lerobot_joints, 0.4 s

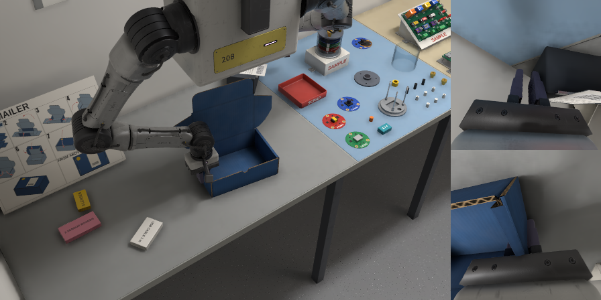R joints -23 30 -72 108 -14 -73 -97, -30 -97 847, 0 0 -100, -8 -100 0, 9. L joints -33 42 -117 60 -85 -36 50, -454 352 877, -32 -35 -88, 75 -66 0, 14. Torso joints 599. Base. Camera 1056 -610 2151, -62 34 -70, 50 87 -2
{"right_j1.pos": -23.2, "right_j2.pos": 30.1, "right_j3.pos": -71.9, "right_j4.pos": 108.1, "right_j5.pos": -14.0, "right_j6.pos": -73.3, "right_j7.pos": -97.5, "right_grip.pos": 10, "left_j1.pos": -32.7, "left_j2.pos": 41.7, "left_j3.pos": -117.4, "left_j4.pos": 60.0, "left_j5.pos": -85.4, "left_j6.pos": -36.1, "left_j7.pos": 49.6, "left_grip.pos": 15, "t1.pos": 599.2, "forward.pos": 0.0, "left.pos": 0.0, "turn_left.pos": 0.0}

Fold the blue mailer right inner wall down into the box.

{"right_j1.pos": -23.1, "right_j2.pos": 30.5, "right_j3.pos": -71.8, "right_j4.pos": 108.3, "right_j5.pos": -13.8, "right_j6.pos": -73.2, "right_j7.pos": -97.6, "right_grip.pos": 6, "left_j1.pos": -29.5, "left_j2.pos": 45.1, "left_j3.pos": -114.2, "left_j4.pos": 71.2, "left_j5.pos": -70.9, "left_j6.pos": -31.0, "left_j7.pos": 26.3, "left_grip.pos": 16, "t1.pos": 599.1, "forward.pos": 0.0, "left.pos": 0.1, "turn_left.pos": 0.0}
